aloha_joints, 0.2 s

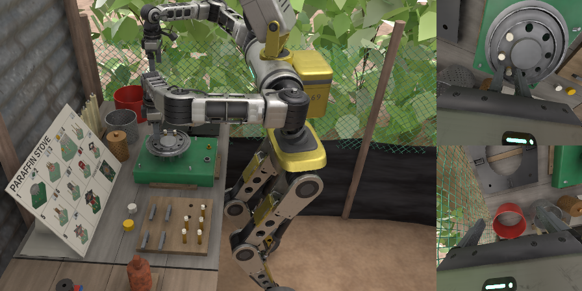R joints 106 69 -97 100 -83 97 -138, 423 -363 236, 0 0 -100, 19 98 0, 110. L joints 93 0 -104 78 -84 77 -103, 431 -67 117, 0 0 -100, 0 100 0, 23. Torso joints 396. Base. Camera 363 1114 947, -10 -79 -60, -99 13 0
[1.630, 0.002, -1.810, 1.362, -1.461, 1.349, -1.805, 0.21, 1.858, 1.213, -1.694, 1.753, -1.443, 1.694, -2.408, 1.00, 0.396, 0.000, 0.000, 0.000]

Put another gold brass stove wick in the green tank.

[1.663, 0.029, -1.788, 1.402, -1.442, 1.374, -1.796, 0.21, 1.858, 1.213, -1.694, 1.753, -1.443, 1.695, -2.408, 1.00, 0.396, 0.000, 0.000, 0.000]
